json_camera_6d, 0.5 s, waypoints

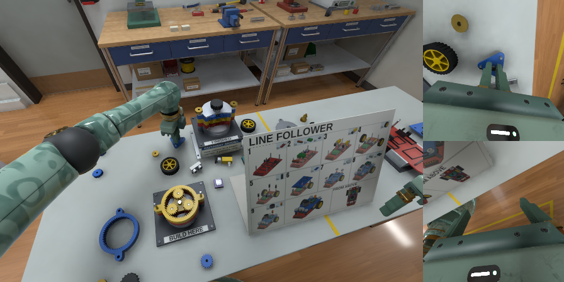R 496 173 446, 0 72 69, 100 -1 0, 110. L -138 -10 707, 0 64 77, 21 -75 62, 10. Base. Head 0 50. Camera 568, 0 -64 -77
{"right": {"position": [0.496, 0.173, 0.446], "rotation": [-0.006, -0.690, 0.724, 1.000, -0.006, 0.002], "gripper": 0.110}, "left": {"position": [-0.138, -0.010, 0.707], "rotation": [-0.979, -0.160, 0.129, 0.206, -0.754, 0.624], "gripper": 0.010}, "base": [0.000, 0.000, 0.000], "head": [0.002, 0.872]}

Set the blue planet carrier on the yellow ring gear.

{"right": {"position": [0.496, 0.173, 0.446], "rotation": [-0.006, -0.690, 0.724, 1.000, -0.006, 0.002], "gripper": 0.110}, "left": {"position": [-0.133, -0.034, 0.635], "rotation": [-0.958, -0.220, 0.185, 0.287, -0.741, 0.607], "gripper": 0.000}, "base": [0.000, 0.000, 0.000], "head": [-0.001, 0.875]}
